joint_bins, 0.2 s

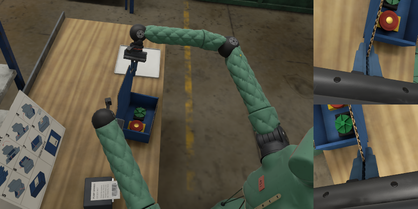R joints -43 117 52 80 137 -87 -67, 788 -542 1026, 7 50 -86, 99 -16 -1, 2. L joints 107 11 -86 70 122 -78 -39, 845 -209 1026, -9 -51 -86, -99 16 1, 2. Torso joints 391. Base. Camera 738 487 2019, -6 -64 -76, -100 -2 10

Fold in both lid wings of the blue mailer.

132 124 126 135 125 136 141 0 130 130 126 134 125 134 141 1 128 128 128 128
